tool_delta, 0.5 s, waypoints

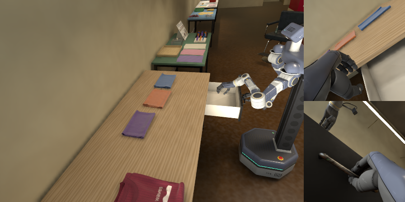R 820 1093 1633, -92 28 29, -26 -96 8, 0, tips 16 42 123, 22 50 124, 6 46 123, -13 49 121, -27 57 109. L 552 919 1503, -32 94 11, 89 34 -29, 39, tips 15 -20 124, 21 -74 126, 4 -74 125, -12 -75 122, -27 -77 109. Base. Camera 1801, -5 54 84, 100 9 0

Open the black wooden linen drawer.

R501496480500500501500t505534481i497482491m499494497r501497499l502496498 L500500500500500500499t500500500i500499500m500500500r500500500l500501500 B500500500
